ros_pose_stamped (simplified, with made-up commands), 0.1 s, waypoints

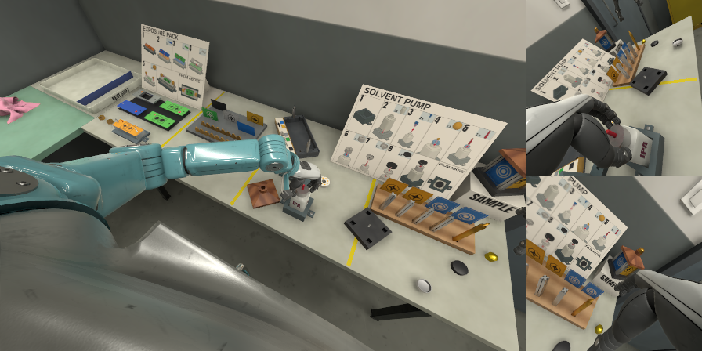R 553 -401 203, 0 0 -100, 98 -17 0, 96, tips 15 -12 123, 21 106 124, 4 106 125. L 461 99 120, -1 0 -100, -79 62 1, 43, tips 15 -18 124, 24 -76 125, 6 -76 125. Base. Camera 96 36 679, 51 28 -81, 49 -87 0
right_pose: {position: {x: 0.5530, y: -0.4008, z: 0.2031}, orientation: {x: -0.766, y: -0.642, z: 0.001, w: 0.001}}
right_gripper: {position: 0.0960}
right_thumb: {thumb_x: 0.0150, thumb_y: -0.0120, thumb_z: 0.1231}
right_index: {index_x: 0.0212, index_y: 0.1056, index_z: 0.1242}
right_middle: {middle_x: 0.0040, middle_y: 0.1063, middle_z: 0.1253}
left_pose: {position: {x: 0.4609, y: 0.0987, z: 0.1204}, orientation: {x: 0.438, y: -0.899, z: -0.003, w: 0.003}}
left_gripper: {position: 0.0429}
left_thumb: {thumb_x: 0.0155, thumb_y: -0.0179, thumb_z: 0.1244}
left_index: {index_x: 0.0243, index_y: -0.0756, index_z: 0.1254}
left_middle: {middle_x: 0.0062, middle_y: -0.0760, middle_z: 0.1253}
base: {forward: 0.0000, left: 0.0000, turn_left: 0.000}

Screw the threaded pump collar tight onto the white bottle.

right_pose: {position: {x: 0.5536, y: -0.4008, z: 0.2024}, orientation: {x: -0.766, y: -0.643, z: 0.002, w: 0.003}}
left_pose: {position: {x: 0.4624, y: 0.0985, z: 0.1201}, orientation: {x: 0.695, y: -0.719, z: -0.002, w: 0.000}}
left_gripper: {position: 0.0434}
left_thumb: {thumb_x: 0.0155, thumb_y: -0.0178, thumb_z: 0.1244}
left_index: {index_x: 0.0243, index_y: -0.0757, index_z: 0.1254}
left_middle: {middle_x: 0.0062, middle_y: -0.0756, middle_z: 0.1252}
base: {forward: 0.0000, left: -0.0004, turn_left: 0.000}
